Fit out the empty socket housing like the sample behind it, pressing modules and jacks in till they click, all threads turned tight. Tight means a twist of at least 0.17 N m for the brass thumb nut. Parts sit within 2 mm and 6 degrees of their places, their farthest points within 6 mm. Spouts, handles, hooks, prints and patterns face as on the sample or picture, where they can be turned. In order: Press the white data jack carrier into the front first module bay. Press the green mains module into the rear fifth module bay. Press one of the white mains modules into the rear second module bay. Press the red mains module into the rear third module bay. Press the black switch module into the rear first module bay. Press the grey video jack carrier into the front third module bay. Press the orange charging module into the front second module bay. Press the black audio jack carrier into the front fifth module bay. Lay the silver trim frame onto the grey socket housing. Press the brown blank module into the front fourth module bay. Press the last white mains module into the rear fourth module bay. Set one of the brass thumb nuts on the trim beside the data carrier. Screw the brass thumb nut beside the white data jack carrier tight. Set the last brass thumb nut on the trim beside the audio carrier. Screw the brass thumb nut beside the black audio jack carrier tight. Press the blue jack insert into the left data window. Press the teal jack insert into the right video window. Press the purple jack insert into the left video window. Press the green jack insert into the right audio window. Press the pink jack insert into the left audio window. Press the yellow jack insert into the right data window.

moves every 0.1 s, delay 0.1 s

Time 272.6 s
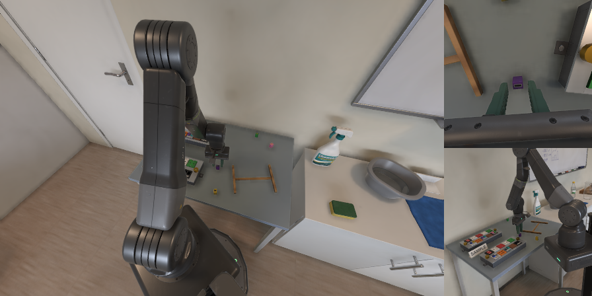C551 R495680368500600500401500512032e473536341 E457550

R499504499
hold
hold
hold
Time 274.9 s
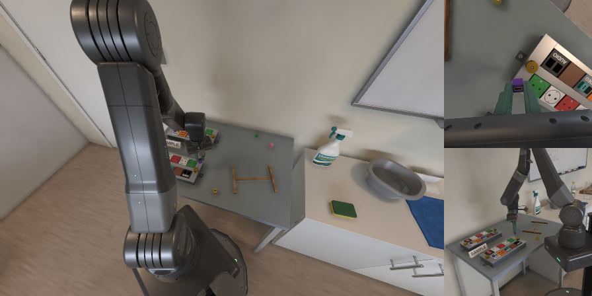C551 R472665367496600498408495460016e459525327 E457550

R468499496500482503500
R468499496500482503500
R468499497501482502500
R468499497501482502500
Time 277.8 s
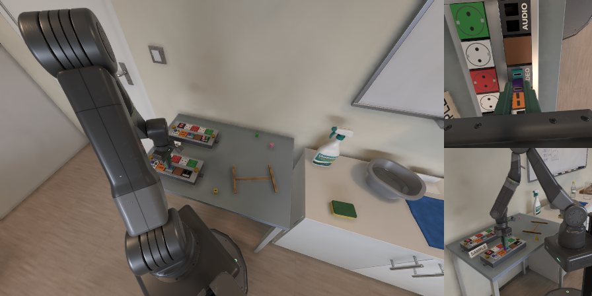C551 R434673364493600494470492405016e436530330 E457550

R500505499503500494500
R499509498505500490500
R499511498504500493500
R500509499
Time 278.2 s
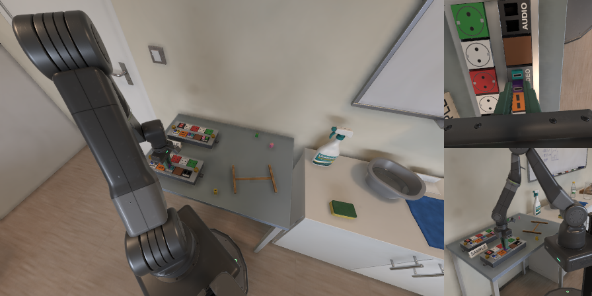C551 R433675364501600497470498405016e433531330 E457550

R500508499
R501509499
R500510499
hold
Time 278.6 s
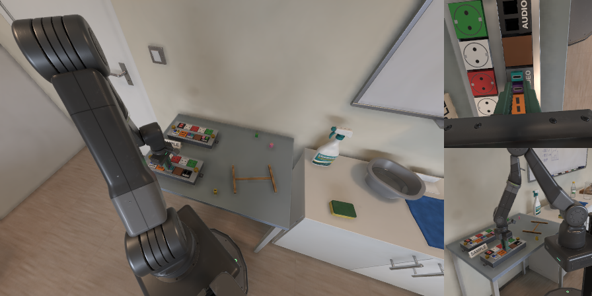C550 R433676364502600499470500405016e431532331 E457550

hold
R500504499
R501499499
R500498499
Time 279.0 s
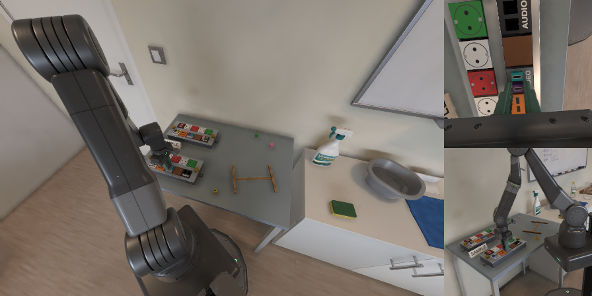C551 R433676364502600499470500405016e431532330 E457550

hold
hold
R500498499500500499511
R500499499
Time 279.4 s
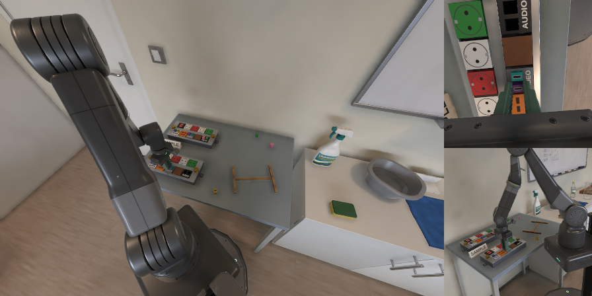C551 R433676364502600499470499405016e431532330 E457550

hold
hold
hold
hold
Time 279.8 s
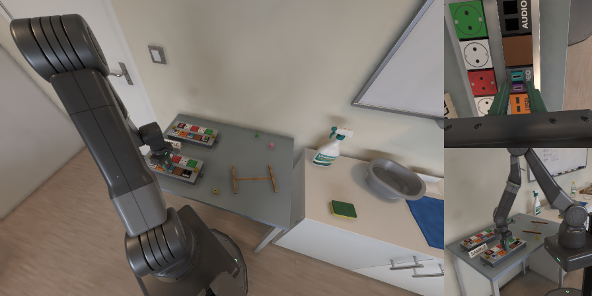C551 R433676364503600499470500405027e431532330 E457550

hold
hold
R501494499
R501489499
R505489501
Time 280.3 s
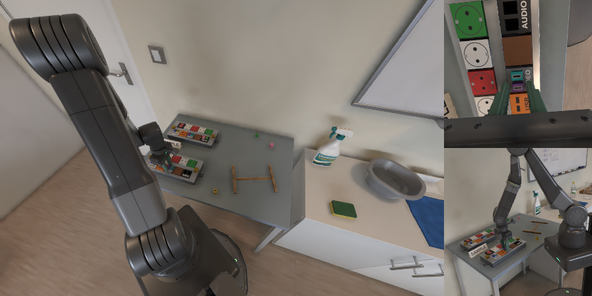C551 R433675364503600499470500405027e431531329 E457550

R511491505
R522495511
R532498516500501501500
R540500520
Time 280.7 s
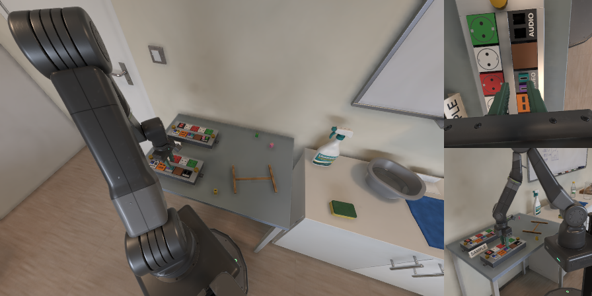C551 R438672367503600499470500405027e436529329 E457550

R544500522500501500500
R546500523
R546499523501501500500
R546499523
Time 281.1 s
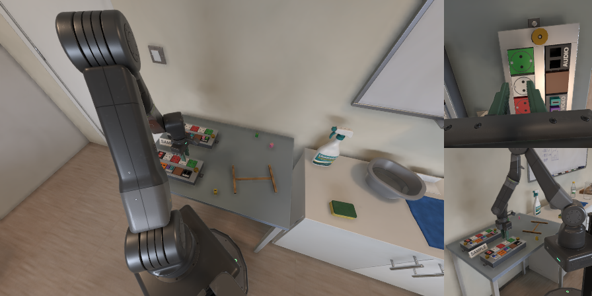C551 R459672378502600498468499405027e451532336 E457550

R546499523
R546500524500501499500
R546500523
R546499523501501500500
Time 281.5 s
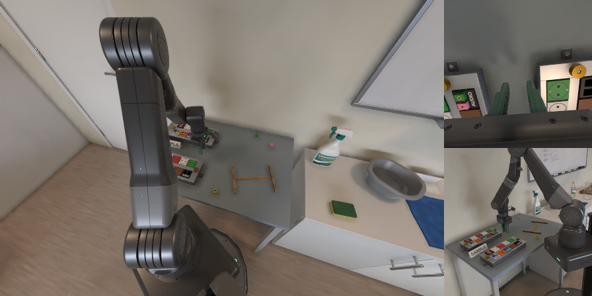C551 R476672387501600499467499406027e460535341 E457550

R546499523501501500500
R546499523
R545499523500501500500
R546499523
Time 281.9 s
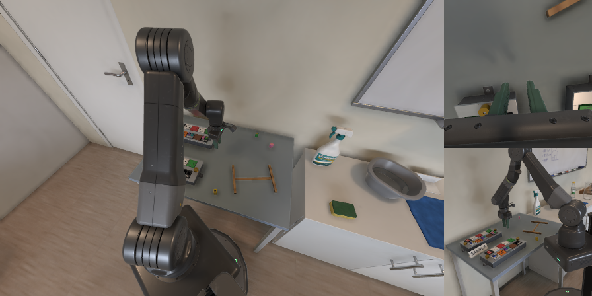C551 R496672397501600499466499406027e472540346 E457550

R546500523
R546500523501501500500
R545499524
R546499524
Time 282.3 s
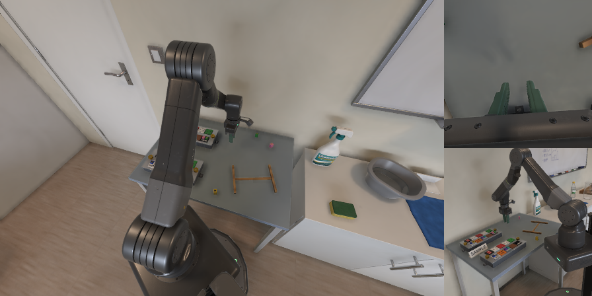C551 R517672408500600499465499406027e483548351 E457550

R546499523
R545501523500501500500
R544503523
R541509521501501500500
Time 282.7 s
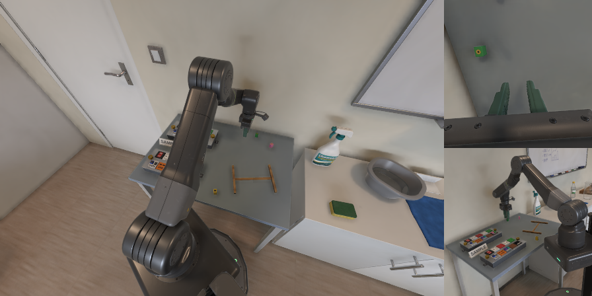C551 R537672419500600499464499407027e494560356 E457550

R535514517
R524514512
R514509507500501499500
R506504503
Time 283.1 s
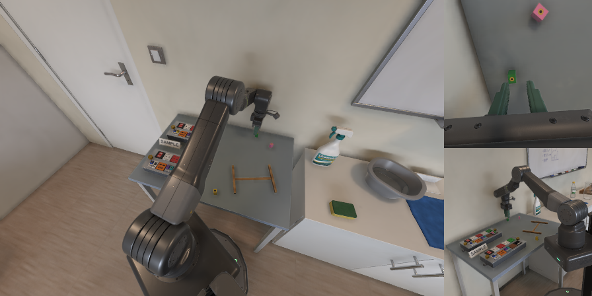C551 R552677426499600499463499407027e503575361 E457550

hold
R500499499501500500500
hold
R499500499
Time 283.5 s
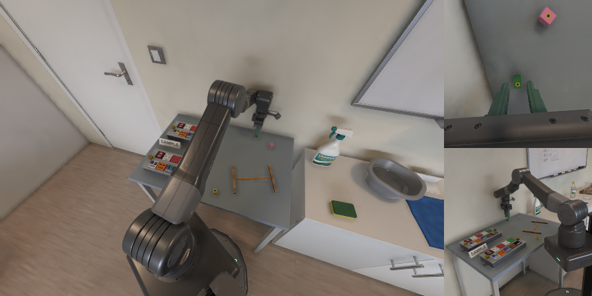C551 R553678427500600499463499407027e504577362 E457550

R499503500
R499507500
R499508499
R499507499
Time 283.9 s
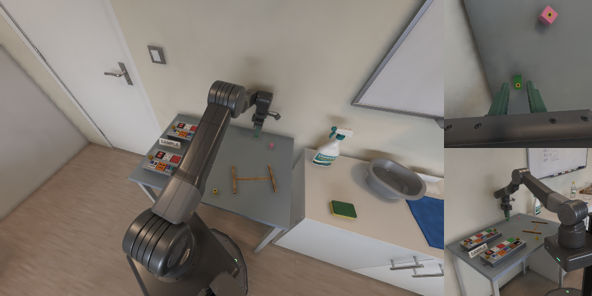C551 R553680428500600500463500407027e504578362 E457550

hold
hold
R500499499
hold
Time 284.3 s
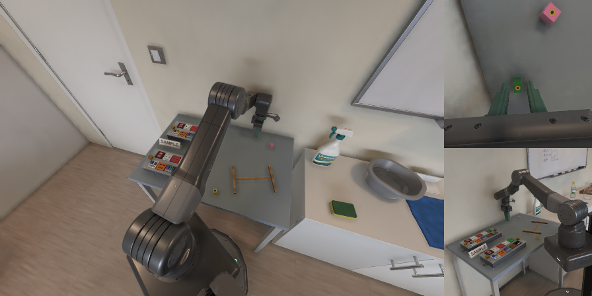C551 R553682428500600500463500407027e504579362 E457550

R500499499500499500473
hold
R499500499
R499500499
hold
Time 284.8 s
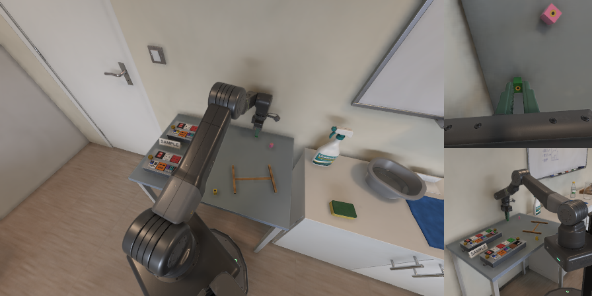C551 R553682428500600500463500407013e504579362 E457550

hold
R496494496500504500500
R490487492500508500500
R481474485500512499500
R473466478499515499500
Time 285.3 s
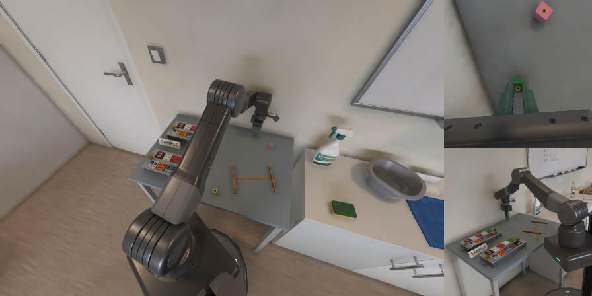C551 R550679425500600500456500410013e501571360 E457550

R466466473498516499500
R462474470498516500500
R461485469499516500500
R461494469499516499500
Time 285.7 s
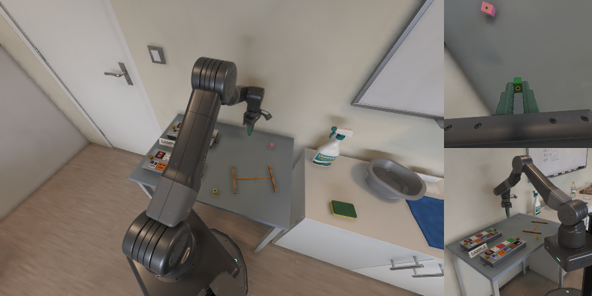C551 R538667416501600498438499422013e494556353 E457550

R460498469498516499500
R460499469498517499500
R461499469499517499500
R461499469499516499500
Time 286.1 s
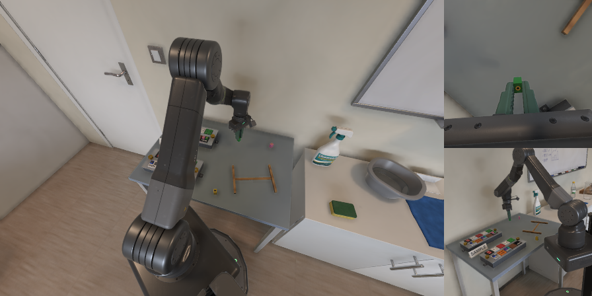C551 R521665402502600496420499439013e484544347 E457550

R461499469499516499500
R460500469499516499500
R460500469499517499500
R461499469499517499500
